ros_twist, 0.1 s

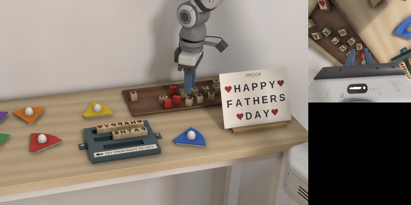R 577 188 66, 1 0 -100, -70 72 -1, 28. Base. Camera -492 886 743, 76 -41 -50, -47 -88 1

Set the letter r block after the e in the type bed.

twist: {linear: {x: 0.005, y: 0.002, z: -0.037}, angular: {x: 0.00, y: 0.00, z: 0.00}}
gripper: {position: 0.028}
cmd_vel: {linear: {x: 0.000, y: 0.000}, angular: {z: 0.00}}
